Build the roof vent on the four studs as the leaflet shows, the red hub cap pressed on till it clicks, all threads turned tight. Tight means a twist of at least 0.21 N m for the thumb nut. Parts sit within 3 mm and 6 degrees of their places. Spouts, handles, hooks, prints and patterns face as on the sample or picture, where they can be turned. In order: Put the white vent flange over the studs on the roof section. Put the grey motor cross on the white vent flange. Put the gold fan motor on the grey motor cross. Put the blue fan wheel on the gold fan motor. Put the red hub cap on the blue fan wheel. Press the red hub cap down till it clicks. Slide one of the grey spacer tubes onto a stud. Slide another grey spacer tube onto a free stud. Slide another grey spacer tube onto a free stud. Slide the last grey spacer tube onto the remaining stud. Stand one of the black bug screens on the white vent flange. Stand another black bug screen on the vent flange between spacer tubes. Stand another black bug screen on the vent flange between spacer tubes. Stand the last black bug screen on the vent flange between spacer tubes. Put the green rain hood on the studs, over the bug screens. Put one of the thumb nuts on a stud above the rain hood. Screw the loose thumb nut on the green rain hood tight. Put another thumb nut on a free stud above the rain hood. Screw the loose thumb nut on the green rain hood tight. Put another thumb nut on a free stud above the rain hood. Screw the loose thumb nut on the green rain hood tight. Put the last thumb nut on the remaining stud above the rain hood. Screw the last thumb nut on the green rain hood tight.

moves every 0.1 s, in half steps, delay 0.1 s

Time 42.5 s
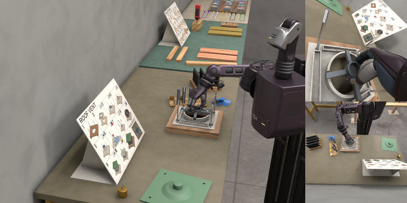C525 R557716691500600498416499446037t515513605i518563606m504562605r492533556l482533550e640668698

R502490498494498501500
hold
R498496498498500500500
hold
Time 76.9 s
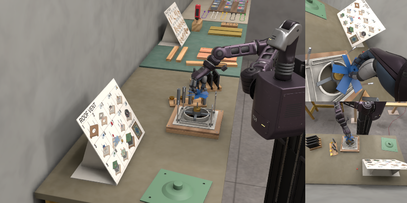C525 R557694690498600501407499464017t513524605i519553607m503554607r492534556l482533550e644638696

R499520494
hold
hold
hold
R498502498500502502500
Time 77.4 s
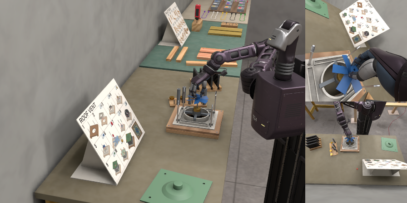C525 R557697689498600501407499463017t513524605i519553607m503554607r492534556l482533550e643639697

R498504500500504502500
R500508500500506500500
R502510500500506500500
R500512500500506502500
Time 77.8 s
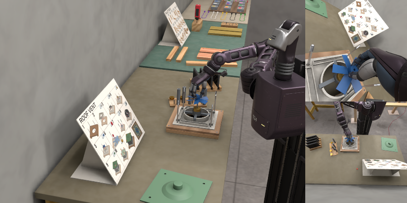C525 R557698690497600501406498465017t513524605i519553607m503554607r492534556l482533550e643639697

R500512500
R500512498
R500512498
R497512496
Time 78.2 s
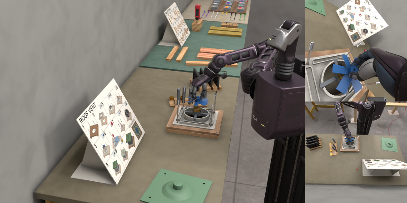C525 R557701690496600501406497467017t513524605i519553607m503554607r492534556l482533550e644640697

R497512496
R498512498
R500510498
R498498498
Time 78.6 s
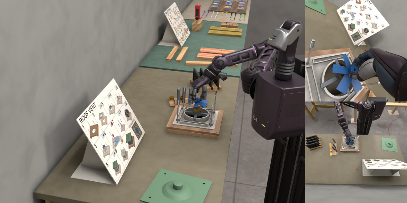C525 R557703690496600501406497467017t513524605i519553607m503554607r492534556l482533550e643640697

hold
hold
hold
hold
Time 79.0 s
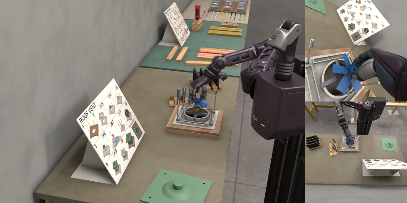C525 R557702690497600501406497467017t513524605i519553607m503554608r492534556l482533550e643640697

hold
R500504498
R500508498
R499514496502500500500
R499520496
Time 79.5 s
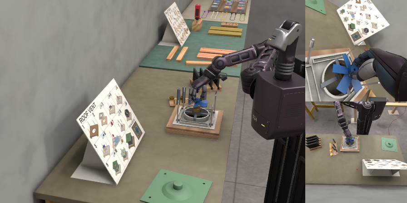C525 R557703690496600501406497467017t513524605i519553607m503554608r492534556l482533550e643640697

R500522498
R498522498
R498522498
R499522496502500500500
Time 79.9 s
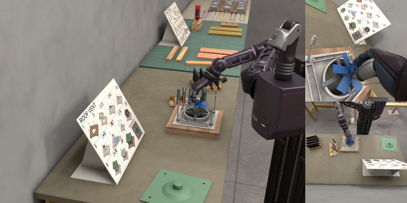C525 R557706690496600502406497467017t513524605i519553607m503554607r492534556l482533550e642641698

R499522496
R499520496
hold
R500510498
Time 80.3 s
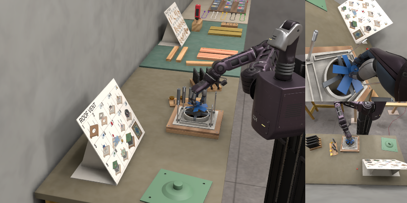C525 R557709690496600503406497467017t512524605i519553607m503554607r492534556l482533550e641641698

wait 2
R500504498t499502500i499495499m500495499
R500500498t501500500i500499500m500499500
R500498498t500498500i500502500m500502500
R500498498t500497500i500504500m500505500
